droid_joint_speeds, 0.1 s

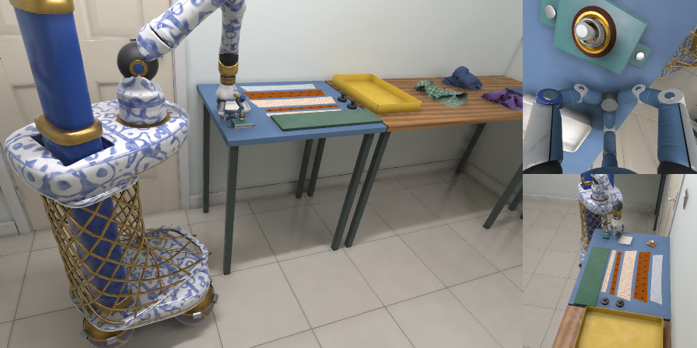R joints 35 44 40 123 -55 33 -95, 440 -9 803, 0 -1 -100, -78 62 -1, 26, tips 0 -21 131, 18 11 131, -18 10 131. Torso joints 530. Base. Camera -520 -862 1404, 69 47 -56, 61 -79 10

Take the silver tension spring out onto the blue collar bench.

[0.23, -0.21, 0.31, 0.00, 0.30, 0.24, -0.32, 0.80, 0.000, -0.016, 0.010, 0.013, 0.004, 0.012, 0.000, 0.000, 0.000, 0.000, 0.000, 0.000, 0.00]
